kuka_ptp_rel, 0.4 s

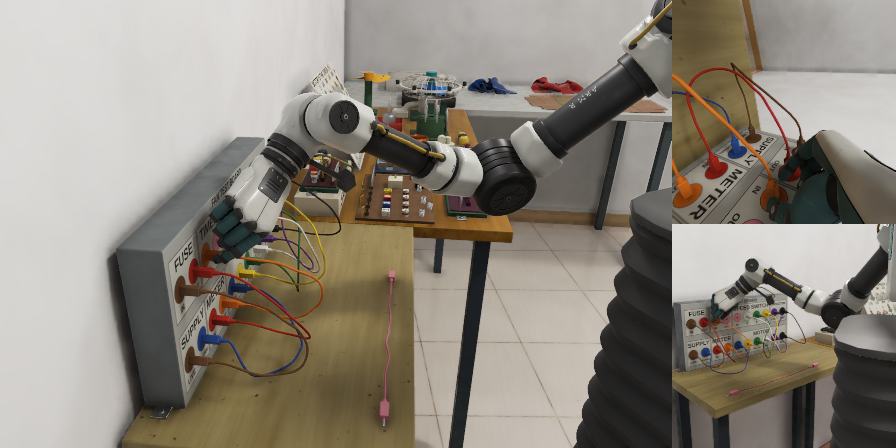R joints 30 27 88 43 -71 -88, 621 -389 180, 62 -37 -69, 36 92 -17, 10, tips 16 30 124, 16 66 125, 7 44 67, -10 42 60, -22 40 54. Torso joints 396. Base. Camera 753 303 532, -37 -83 -42, -91 41 0

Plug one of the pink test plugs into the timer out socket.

PTP_REL {A1 -10.80, A2 -0.40, A3 18.36, A4 -13.45, A5 -1.94, A6 19.59}
GRIP(12.1)
SET_middle({middle_x -0.2, middle_y 0.7, middle_z 2.8})
SET_ring({ring_x 1.1, ring_y -2.0, ring_z 3.4})
SET_little({little_x 0.7, little_y -1.9, little_z 1.6})
